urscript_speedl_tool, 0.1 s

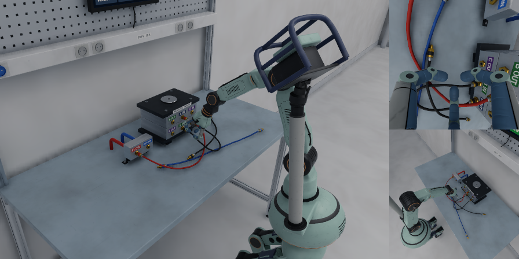R 25 884 1464, -41 89 18, -33 -33 88, 27, tips 0 -22 133, 18 11 133, -18 11 132. Base. Camera 1009, 2 51 86, 100 -4 0

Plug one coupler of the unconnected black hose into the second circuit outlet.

speedl(in_tool([-0.022, -0.042, 0.021, 0.37, -0.01, -0.59]), a=5)
rq_move(207)
set_thumb([0.000, 0.000, 0.000])
set_index([0.000, 0.000, 0.000])
set_middle([0.000, 0.000, 0.000])
set_base([0.000, 0.000, 0.00])
